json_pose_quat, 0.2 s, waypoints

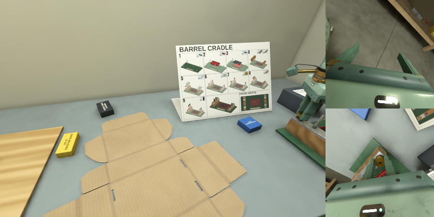R 496 -583 939, 0 0 -100, 81 -59 0, 25. L -113 357 383, -86 -8 -51, -27 91 31, 110. Base. Head -14 34. Camera 222 -22 1238, 80 -20 -56, -25 -97 0
{"right": {"position": [0.496, -0.583, 0.939], "rotation": [0.000, -0.892, -0.453, -0.002], "gripper": 0.025}, "left": {"position": [-0.113, 0.357, 0.383], "rotation": [0.491, 0.198, -0.846, -0.068], "gripper": 0.110}, "base": [0.000, 0.000, 0.000], "head": [-0.248, 0.599]}

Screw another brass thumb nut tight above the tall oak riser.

{"right": {"position": [0.496, -0.583, 0.938], "rotation": [0.000, -0.976, -0.219, -0.001], "gripper": 0.020}}
